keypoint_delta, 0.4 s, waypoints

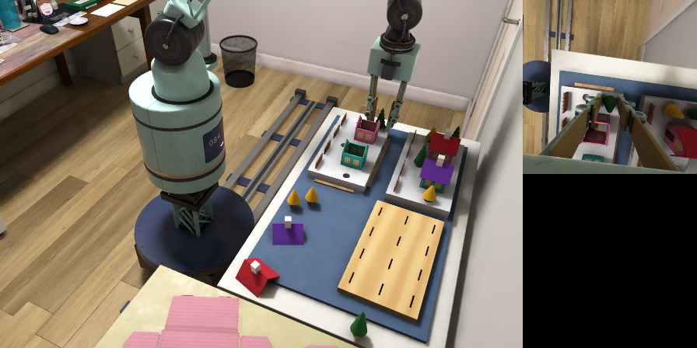R 357 765 1122, 0 100 0, 90 0 -43, 41. Camera 1629, 0 66 75, 100 0 0

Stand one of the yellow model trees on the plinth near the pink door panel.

R499490501506500496498500500
